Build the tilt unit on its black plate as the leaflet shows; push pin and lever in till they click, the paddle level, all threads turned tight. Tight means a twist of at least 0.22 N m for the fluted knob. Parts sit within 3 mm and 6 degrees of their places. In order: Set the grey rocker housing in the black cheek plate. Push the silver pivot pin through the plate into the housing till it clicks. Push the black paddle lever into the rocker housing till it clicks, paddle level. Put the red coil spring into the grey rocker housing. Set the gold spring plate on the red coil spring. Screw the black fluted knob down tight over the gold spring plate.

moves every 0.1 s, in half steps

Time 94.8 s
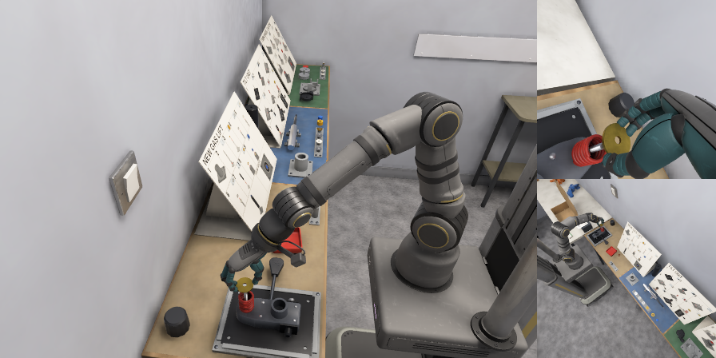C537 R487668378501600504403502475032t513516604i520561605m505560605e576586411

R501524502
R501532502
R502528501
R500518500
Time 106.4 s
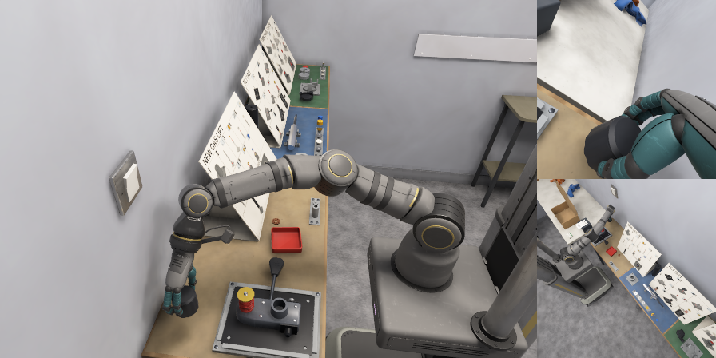C537 R455674372500600500462500408047t513508605i520567606m505568605e536626422

R565454492498426499500
R567452492500424500500
R567452492500424500500
R565452492498424499500
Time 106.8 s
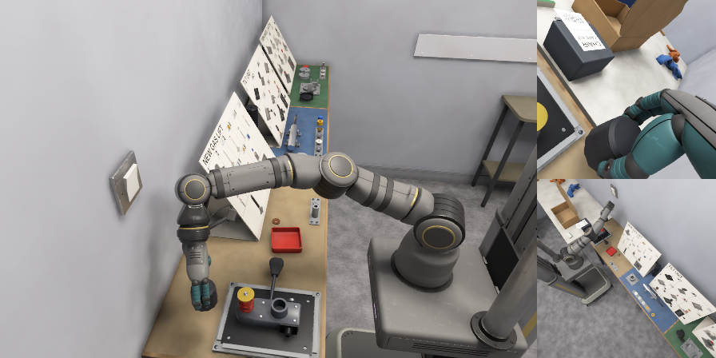C537 R468664370500600499513499401047t513508605i520567606m505568605e536626420

R565454492498426499500
R566456496500426500500
R563460504500424500500
R560472522500424500500
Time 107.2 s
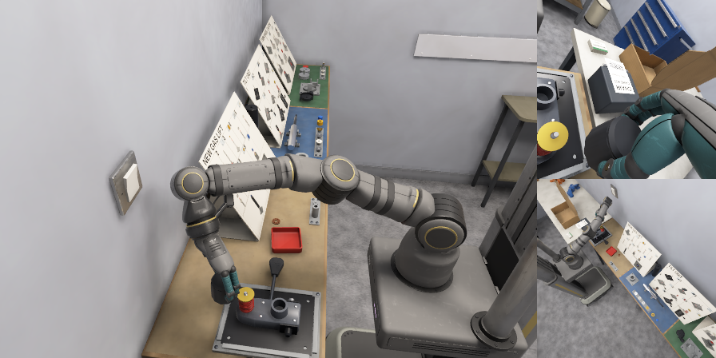C537 R479657370500600498556499417047t513508605i520567606m505568605e535625414

R556486535501426498500
R549512545501434498500e501506517
R540536543501444498500
R527556531500464500500
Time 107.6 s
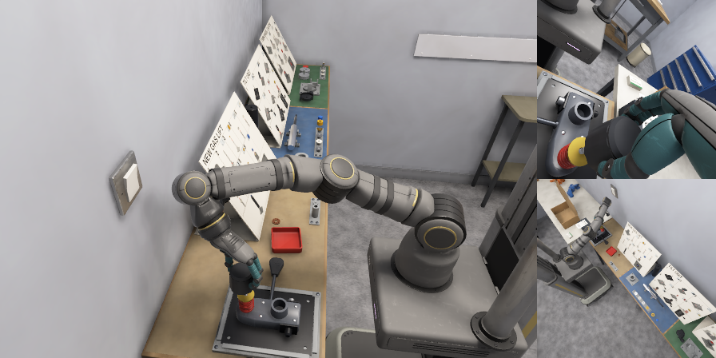C537 R487660377501600498583498445047t513508605i520567606m505568605e535626416

R512556516500482500500
R505540506
hold
hold
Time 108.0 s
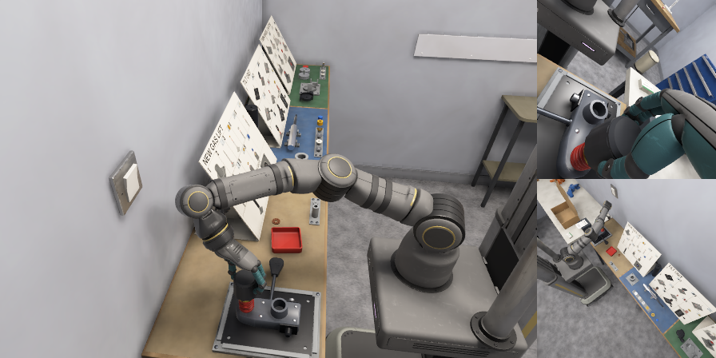C537 R488667378501600498586498448047t513508605i520567606m505568605e535628419

hold
R500498500
Re502488492
Re506474485
Re510464480
Re511462476
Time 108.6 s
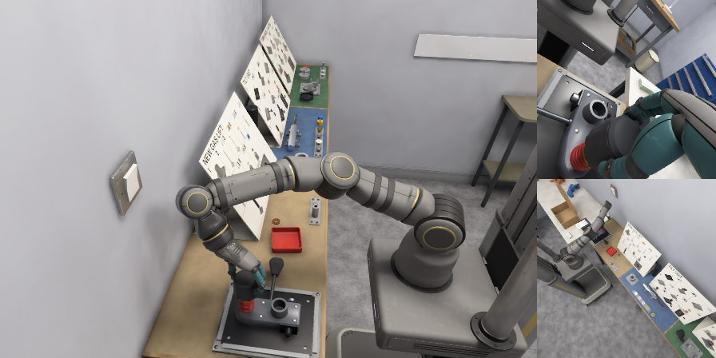C537 R488667378501600498586498448047t513508605i520567606m505568605e536624417

Re510464472
Re511468470
Re509472467
Re508476467
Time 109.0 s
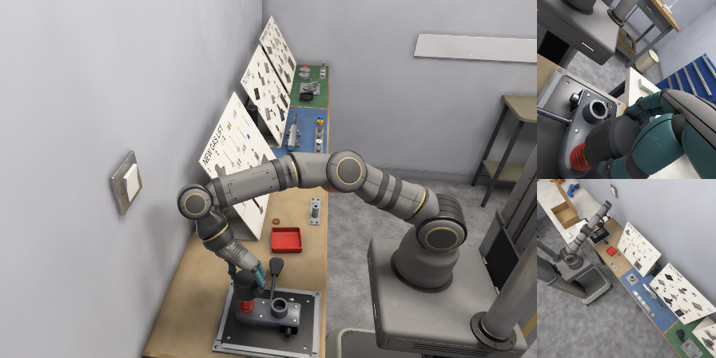C537 R488667378501600498586498448047t513508605i520567606m505568605e538618412

Re508478465
Re508482465
Re507486462
Re507488462
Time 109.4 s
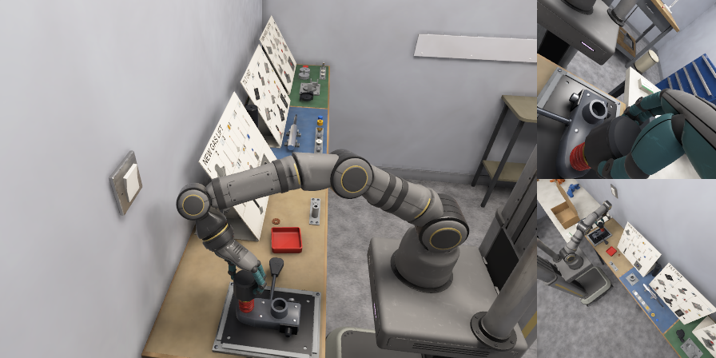C537 R488667378501600498586498448047t513508605i520567606m505568605e539615406

hold
hold
hold
hold
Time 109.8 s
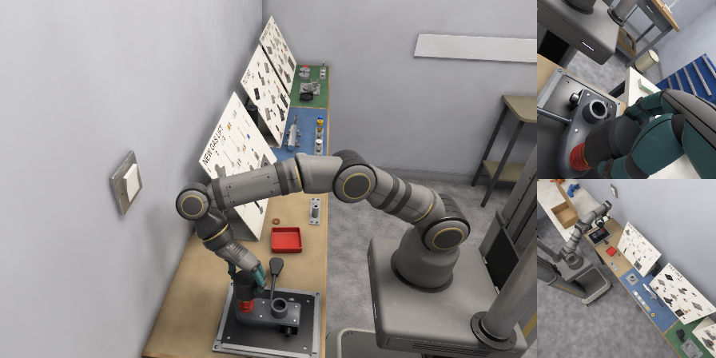C537 R488667378501600498586498448047t513508605i520567606m505568605e540614403

R501514502
R501530502
R499540502
R499540502
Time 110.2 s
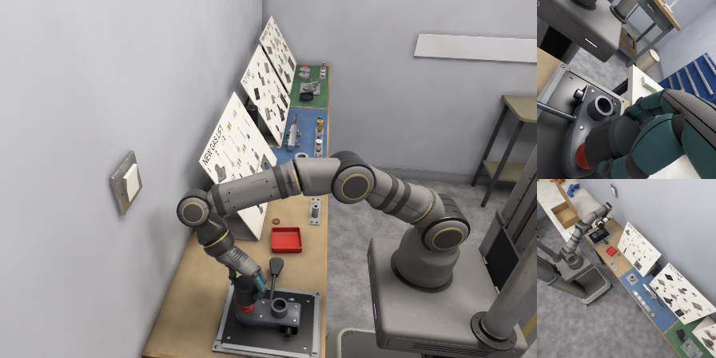C537 R488672378501600498586498448047t513508605i520567606m505568605e540615403

R499534502e496508493
R501528502
hold
hold
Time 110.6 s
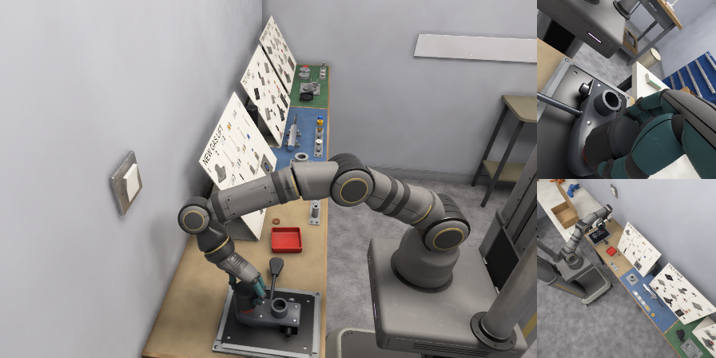C537 R488676378501600498586498448047t512508605i520567606m505568605e539616402

hold
R500502500500528500500
R500502500500560500500
R500502500500598500500
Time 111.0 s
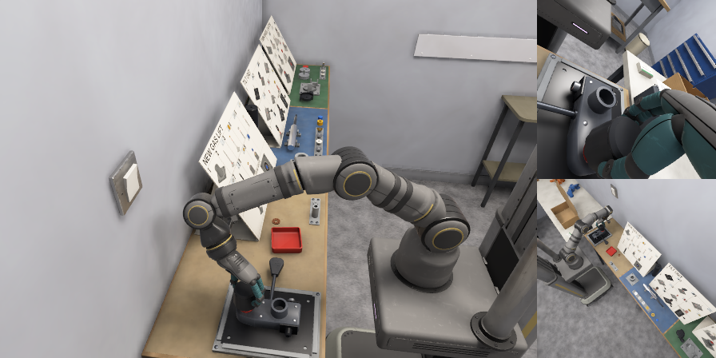C537 R488676378500600498577499436047t512508605i520567606m505568605e541613404

R498502499500620500500
R498502499501634498500
R496502499499640498500
R496502499498642499500
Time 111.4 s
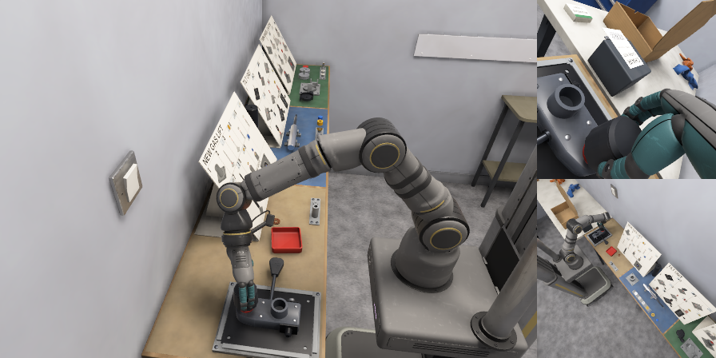C537 R487676377499600499501499400047t513507605i520566606m505567605e553599408

R496502501500642500500
R498502501500640500500
R497504503500636500500
R497504503500614500500
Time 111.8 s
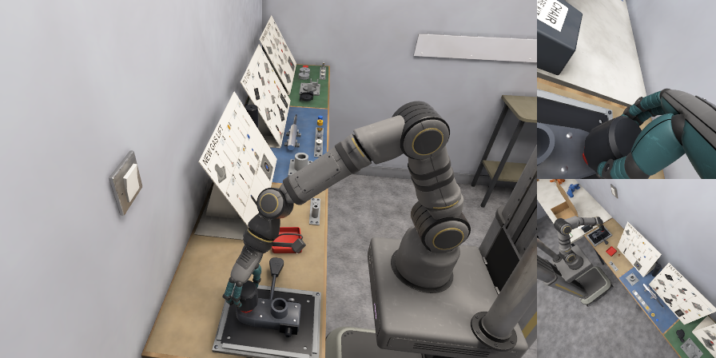C537 R487676377499600500432499426047t513507605i521566606m505567605e569588405

R499504504500590500500
R499504504500574500500
R499504504499568502500
R499504502499566502500
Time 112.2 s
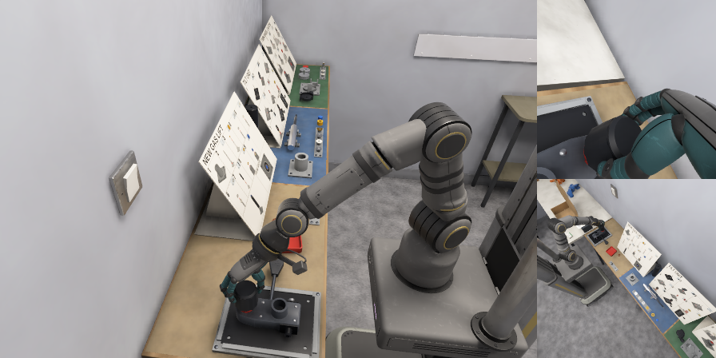C537 R487676378499600501404499474047t513508605i521567606m505567605e575586399

R499504502500566500500
R499504504500568500500
R499504504500568500500e518520409
R498504506502584501500
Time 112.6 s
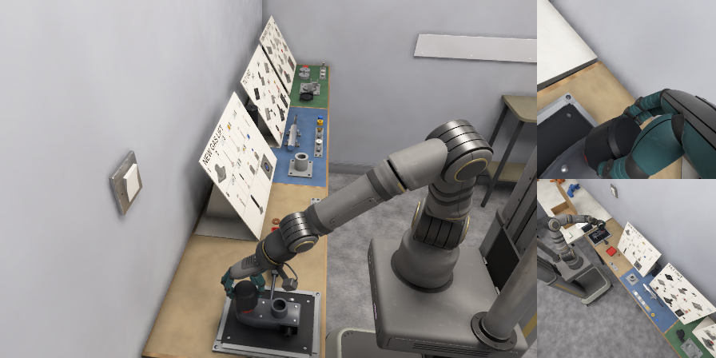C537 R487676378499600500401499514047t513508605i521567606m505567605e579588386

R498504506502608501500
R498502506502630501500
R498502506502638501500
R501502504502640501500
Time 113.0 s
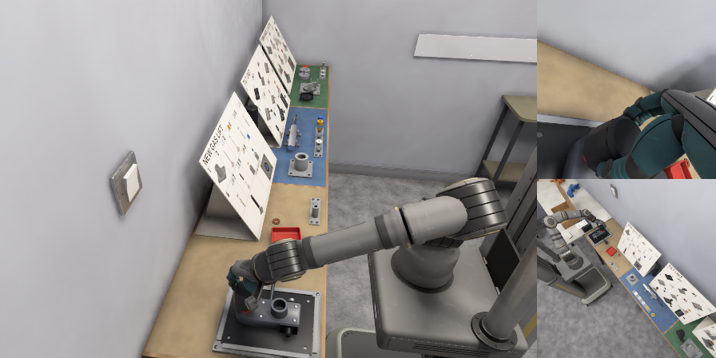C537 R487676378500600501431499572047t513507605i521566606m505567605e580600363

R501502504502640501500t500523497i499492499m500491498
R503502505502640501500
R503504505500640500500
R503504503501628498500
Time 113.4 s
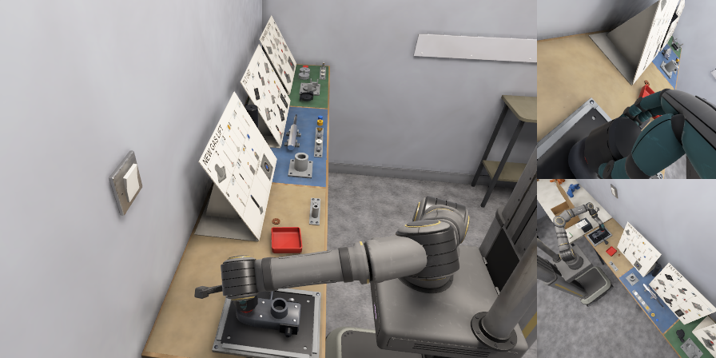C537 R487676379500600501519499598047t511507604i521566606m505567605e565617357

R503504503501610498500
R503502503501576498500
R503502503501542498500
Rt504523497
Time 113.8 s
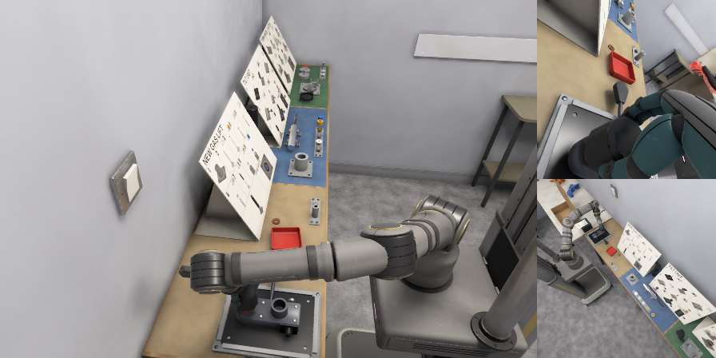C537 R487676379501600501558498581047t511507604i521566606m505567605e552625363

hold
hold
R501502502498498499500t502516498i499494499m500493498
Rt500505500i500498500m500498500
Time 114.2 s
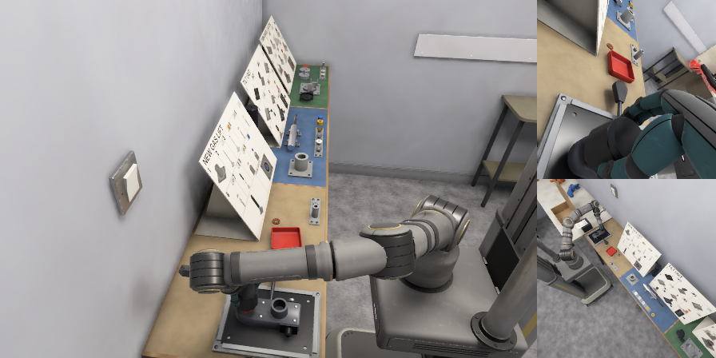C537 R487676379501600501559498581047t512507604i521566606m505567605e551625363

R501502502500496500500t499499500i500501500m500501500
R499502502500492500500t499499500i500502500m500502500
R499502502500470500500t499499500i500502500m500502500
R499502502500442500500t500498500i500503500m500503500
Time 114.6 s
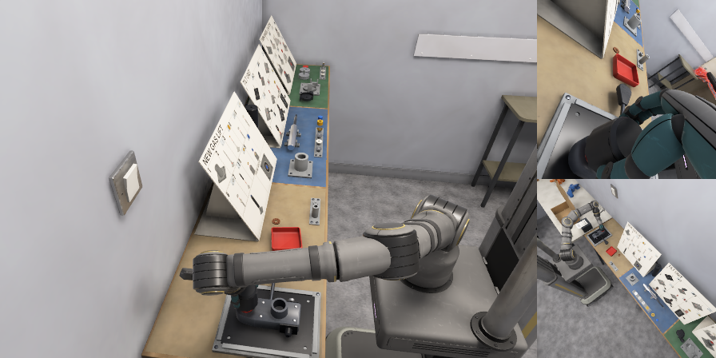C537 R487677379501600501553499585052t512504604i521568606m505569605e553624362

R499500502500406500500t500495500i500507500m500507500
R498498501500382500500i499508500m500506500
R498496501500366500500t501498500i499505500
R498498499502362501500t501502500
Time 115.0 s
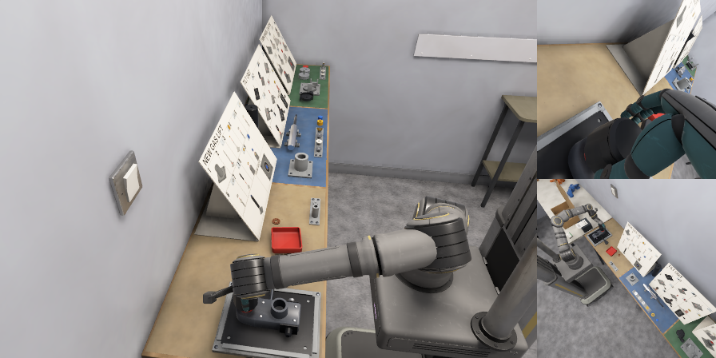C537 R487677379501600501480499598062t512500604i520575606m505575605e568613357

R500498500502362501500
R500500500500362500500
R500500500500362500500
R499502498498366499500
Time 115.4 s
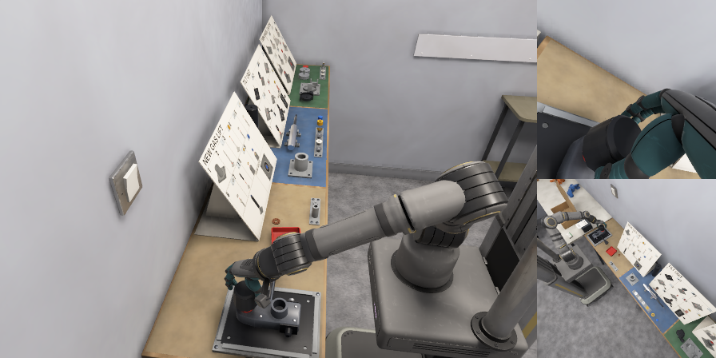C537 R487677379500600502413499549060t513502604i520575606m505575605e580596368

R499502496499386502500
R499498498498408501500
R499496498498424501500e483474595
R498494501498430501500
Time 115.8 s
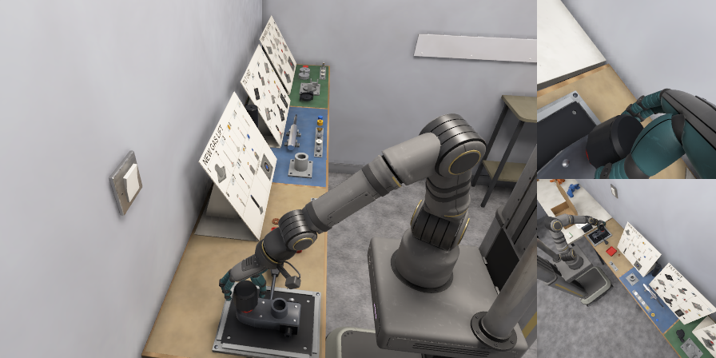C537 R487677378500600501400500499060t513502604i520575606m505575605e578587389

R499496502499432502500
R499496502499434502500e480498561
R500496500500434500500
R499496498498430499500
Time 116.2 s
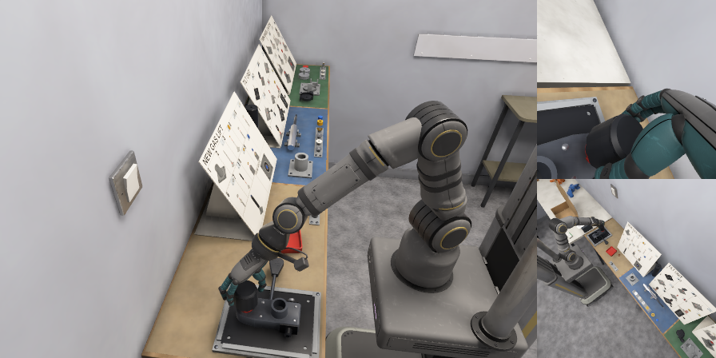C537 R487677378499600501411499455060t513502604i520575606m505575605e574586401

R498498499498410499500
R500498500498386499500
R500498500498368501500
R501498502498362501500
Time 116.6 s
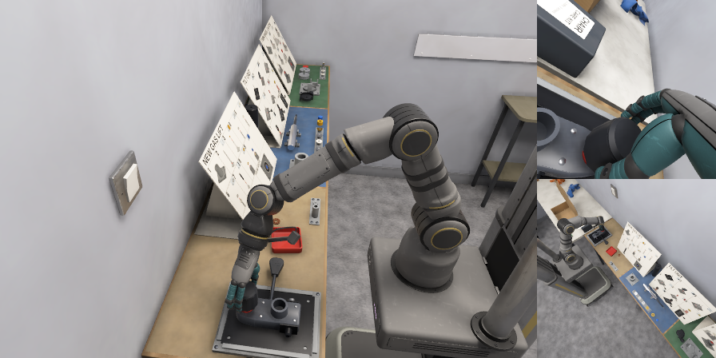C537 R487676377498600499460499408060t513502604i520575606m505575605e565590406

R503500503500362500500
R503502505500362500500
R503502505501362498500
R503502505501364498500
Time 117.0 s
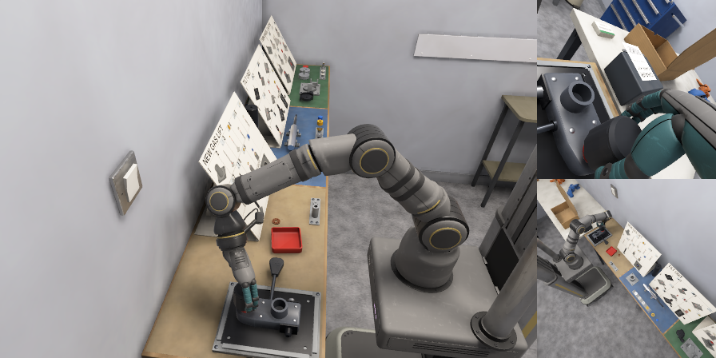C537 R487676378500600498544499410060t513502604i520575606m505575605e549602409

R503500505501380498500
R503498503500402500500
R501498502500438500500
hold
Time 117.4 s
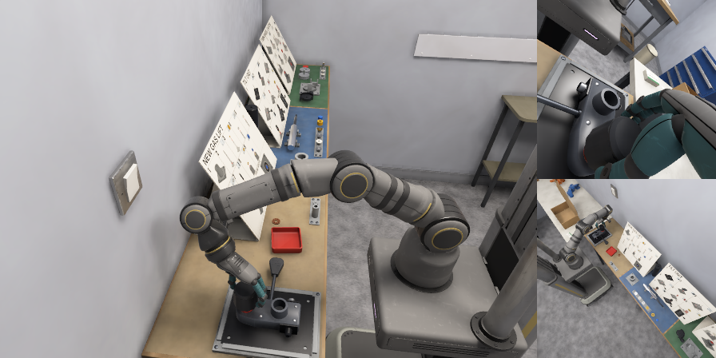C537 R488676378501600498583498445060t513502604i520575606m505575605e539615404

hold
hold
Rt500503500i500499500m500498500
R499500502500504500500t500505500i500496500m500495500
Rt500505500
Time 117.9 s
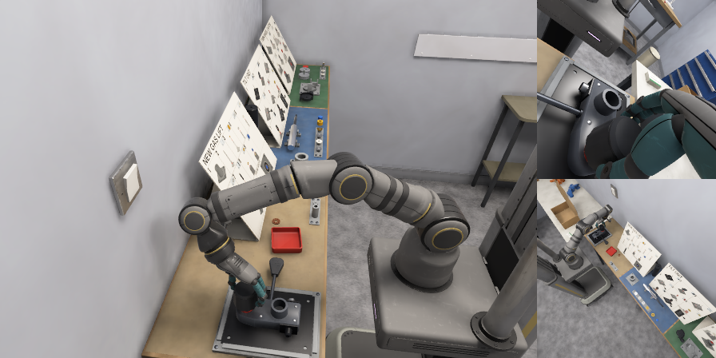C537 R488677378501600498585499447055t513505604i520573606m505573605e539616404

R501498502500504500500t500505500i500497500m500495500
R502498501500504500500t500500501i500496500m500495500
R502498501500508500500t500499500i500496500m500495500
R500498500500532500500i500496500m501500500
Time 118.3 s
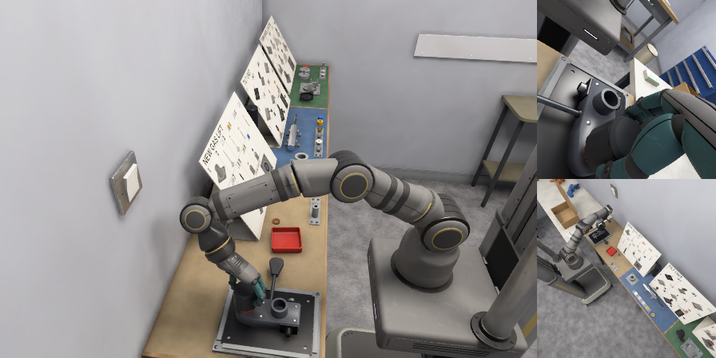C537 R488677378501600498582498443051t512505605i520569606m505568605e539615404

R500500500500560500500t500499500i500496500m500501500
R498498499500594500500i500495500
R498498499500618500500t501505500i500498499m499497499
R498498499500632500500t501514499i499495499m500493498
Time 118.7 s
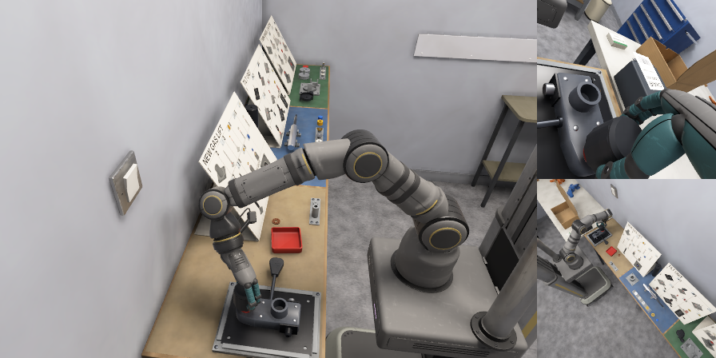C537 R488677377500600499538499407050t512505605i521567605m505568605e546605409

R498498501500636500500t502521498i499491499m500489498e590418499
R498498501499638502500t501521498i499490499
R498498501499638502500t501522497i499488498m500488498
R497498503500638500500
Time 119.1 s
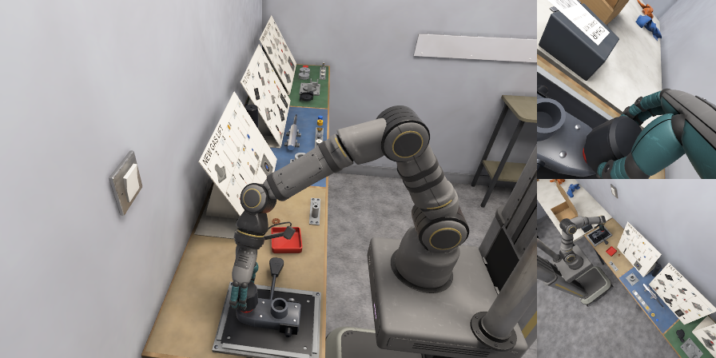C537 R487677377499600499455499411047t512507605i521566605m506567605e562592408

R497500503500632500500
R498500506500610500500t502522497
R499500504499586502500
R499500504500570500500
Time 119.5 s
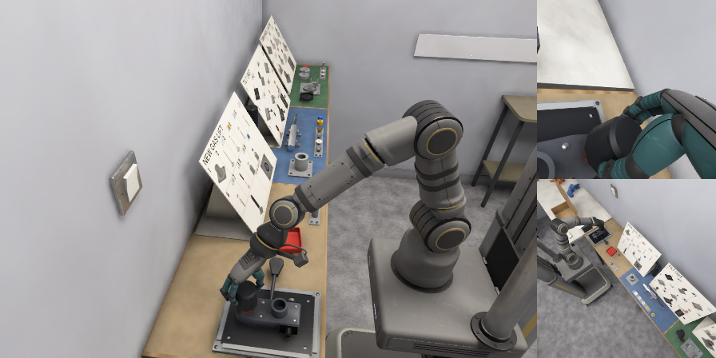C537 R487677378499600500409499458047t512507604i521566605m506568605e573587403

R499500504502564501500
R499500502502564501500
R499500502502564501500e518504432
R499500504502566501500
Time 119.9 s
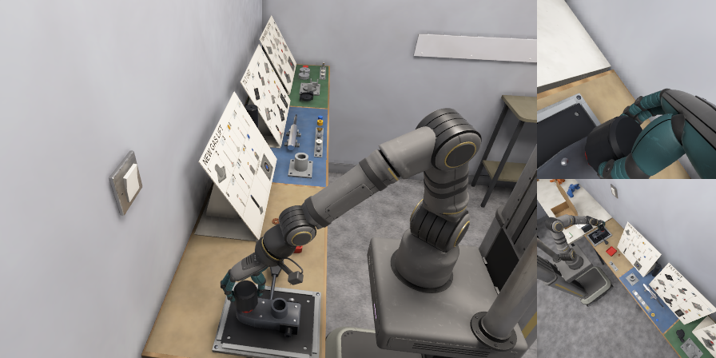C537 R487677378499600500400499491047t512508604i521566605m506568605e577586393

R499500504502566499500
R499500504502582499500e513530406
R498498506502606499500
R498498506504626501500
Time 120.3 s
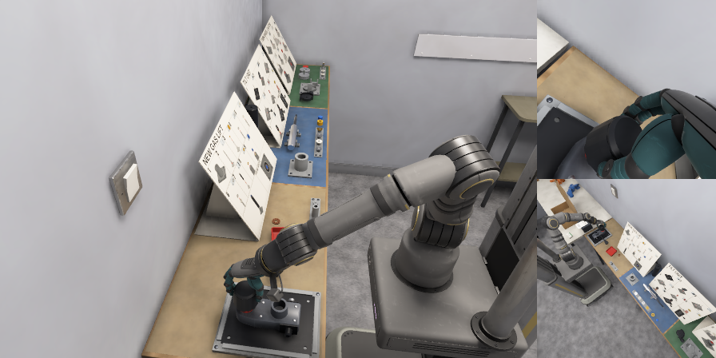C537 R487677378500600500413500549047t513507604i521566605m506567605e579591378

R498498506504636501500
R501498504504638501500
R501498504502638499500
R501498504501636498500
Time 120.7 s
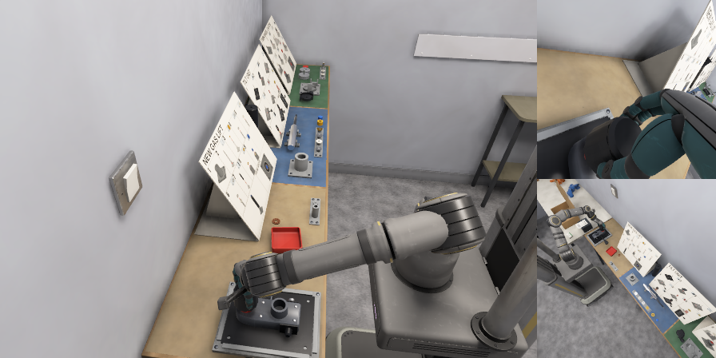C537 R487677379500600502479498598047t512507604i521566605m506567605e572606361

R501500502500636500500
R503500503500624500500
R503500503501606498500
R501498502499574498500
